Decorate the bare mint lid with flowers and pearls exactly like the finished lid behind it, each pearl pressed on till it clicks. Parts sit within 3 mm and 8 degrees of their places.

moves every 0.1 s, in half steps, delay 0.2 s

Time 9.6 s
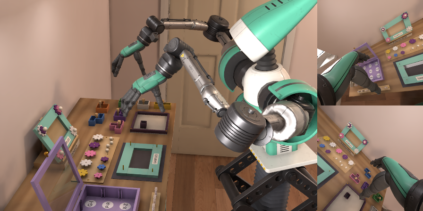C524 R471639637501600501401501484096t515488623i521606624m504606625r487607622l472604602e563602691 L489630534500600500599500515096t515512623i521394624m504394625r487393622l472396602e549608463

hold
Rm500498500
Ri498500500m500481499r500489501l500498501
Ri496500500m500456485r500458494l502476507
Ri495500500m502446462r502437467l506446496
Rm502461457r503452448l507440467
Ri498500500m502484471l505464455
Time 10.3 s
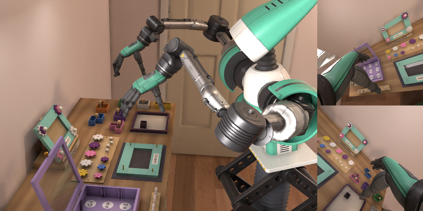C524 R471639637501600500401501484096t515488623i520606624m504592625r487598623l472602604e563602691 L489630534500600500599500515096t515512623i521394624m504394625r487393622l472396602e549608463

Rr501497481l501491466
Rm500499494l500501485
Rm500500495r500500498l500501496
R502492500r500501496l500501498 L502492500e493512505
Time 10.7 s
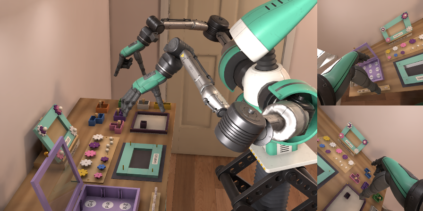C524 R471639637501600500401501484071t515488623i515605624m506543579r490540571l479538565e563602691 L489630534500600500599500515096t515512623i521394624m504394625r487393622l472396602e549608463

R502474500e507468497 L504474501500500502500e483526513
R502458500500500502500r500500498e509448496 L504458501e479528522
R502454498e509438494 L502454500e482522527
R502460498e508438493 L500462500e488518528
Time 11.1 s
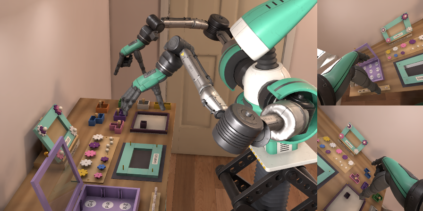C524 R471637637501600500401501484072t515488623i515606624m506543574r490540567l478539560e563599691 L490628534499600500599501515096t515512623i521394624m504394625r487393622l472396602e548610464

R500478500500500498500e503452495 L498480500e490528529
R496496501 L496496499500500498500e489534524
Le493524513
R498504500
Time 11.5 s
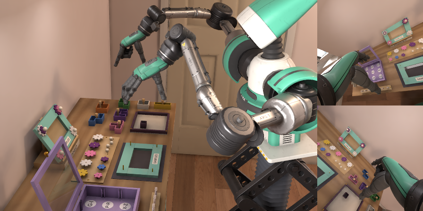C524 R471628637500600500401500484072t515488623i515606624m506543574r490540566l478539560e565587689 L490619534499600500599501515096t515512623i521394624m504394625r487393622l472396602e545615470

hold
L502498500
hold
R501500506500502500500
